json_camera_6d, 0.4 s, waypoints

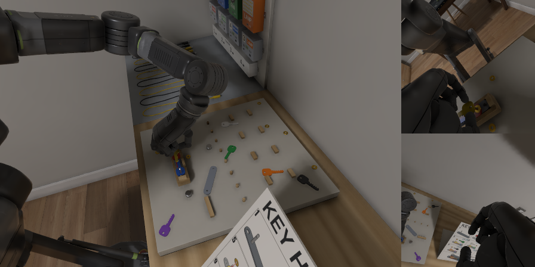R -177 -182 170, 11 71 70, 99 -9 -8, 11, tips 18 29 106, 17 65 108, 6 44 74, -10 40 66, -21 39 60. L -67 48 627, 13 74 66, 96 -25 9, 9, tips 18 -30 107, 18 -63 108, 6 -45 63, -10 -43 56, -22 -42 50. Base. Camera 533, -12 -70 -70
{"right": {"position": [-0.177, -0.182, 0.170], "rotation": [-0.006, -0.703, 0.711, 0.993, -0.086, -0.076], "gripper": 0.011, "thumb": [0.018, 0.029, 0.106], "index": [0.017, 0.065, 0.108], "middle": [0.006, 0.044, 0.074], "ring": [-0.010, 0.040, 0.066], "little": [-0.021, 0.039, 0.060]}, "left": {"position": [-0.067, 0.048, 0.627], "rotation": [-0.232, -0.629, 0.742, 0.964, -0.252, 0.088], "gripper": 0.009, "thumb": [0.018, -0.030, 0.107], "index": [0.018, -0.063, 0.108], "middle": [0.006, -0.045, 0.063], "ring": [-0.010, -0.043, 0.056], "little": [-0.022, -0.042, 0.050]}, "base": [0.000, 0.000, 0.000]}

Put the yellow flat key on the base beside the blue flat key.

{"right": {"position": [-0.178, -0.182, 0.170], "rotation": [-0.007, -0.704, 0.711, 0.993, -0.086, -0.076], "gripper": 0.011, "thumb": [0.018, 0.028, 0.106], "index": [0.017, 0.065, 0.108], "middle": [0.006, 0.044, 0.075], "ring": [-0.010, 0.041, 0.066], "little": [-0.020, 0.039, 0.060]}, "left": {"position": [-0.067, 0.051, 0.630], "rotation": [-0.218, -0.549, 0.807, 0.963, -0.254, 0.087], "gripper": 0.000, "thumb": [0.018, -0.036, 0.104], "index": [0.019, -0.056, 0.105], "middle": [0.006, -0.045, 0.063], "ring": [-0.010, -0.043, 0.056], "little": [-0.022, -0.042, 0.050]}, "base": [0.000, 0.000, 0.000]}
